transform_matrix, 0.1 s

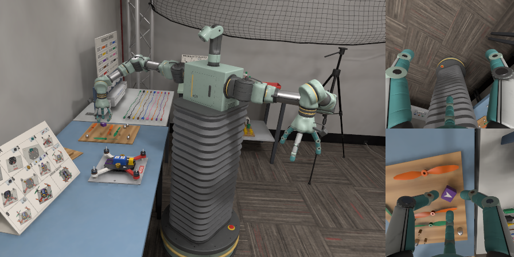R 273 -684 58, 0 0 -100, -100 0 0, 49, tips 0 -33 147, 28 16 147, -28 16 147. L 204 578 305, 0 0 -100, 99 15 0, 142, tips 0 82 147, 71 -41 147, -71 -41 147. Base. Camera 1245 873 810, -71 -57 -41, -65 76 6
right matrix: 0.003 -1.000 0.001 0.273 -1.000 -0.003 0.001 -0.684 -0.001 -0.001 -1.000 0.058; gripper: 0.049; thumb: 0.000 -0.033 0.147; index: 0.028 0.016 0.147; middle: -0.028 0.016 0.147
left matrix: -0.152 0.988 0.001 0.204 0.988 0.152 0.001 0.578 0.001 0.001 -1.000 0.305; gripper: 0.142; thumb: 0.000 0.082 0.147; index: 0.071 -0.041 0.147; middle: -0.071 -0.041 0.147
base: 0.000 0.000 0.000

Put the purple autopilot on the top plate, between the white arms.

right matrix: 0.017 -1.000 0.003 0.273 -1.000 -0.017 0.004 -0.684 -0.004 -0.003 -1.000 0.035
left matrix: -0.151 0.988 0.001 0.204 0.988 0.151 0.000 0.578 0.000 0.001 -1.000 0.305
